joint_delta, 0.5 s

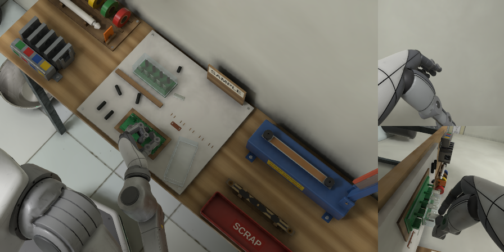R joints -19 43 -36 112 -90 -11 46, 417 -204 55, 89 -17 -42, 24 96 11, 0, tips 18 40 122, 19 61 124, 7 48 73, -11 44 65. L joints 73 53 -2 139 -120 88 -65, 442 54 699, 36 -89 -28, -91 -26 -33, 104, tips 9 10 133, 25 -112 135, 7 -113 135, -11 -113 131. Torso joints 880. Camera -13 -516 1665, 29 13 -95, 44 -90 1

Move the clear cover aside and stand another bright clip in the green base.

R512513489489446488574500t500503498i501496498m500500500r500500500
